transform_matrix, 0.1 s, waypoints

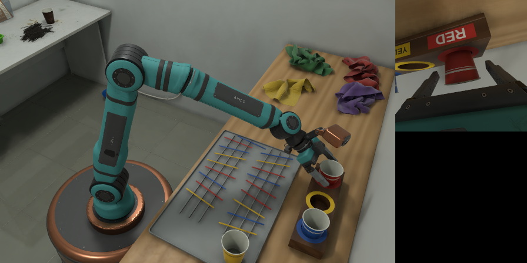R 687 562 83, 75 31 -59, -38 92 0, 110. Camera 1030 -277 977, -59 46 -67, 61 79 0
matrix: -0.540 -0.381 0.750 0.687 -0.224 0.924 0.308 0.562 -0.811 -0.002 -0.585 0.083; gripper: 0.110

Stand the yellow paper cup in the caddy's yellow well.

matrix: -0.542 -0.376 0.752 0.635 -0.222 0.927 0.303 0.499 -0.811 -0.003 -0.586 0.141
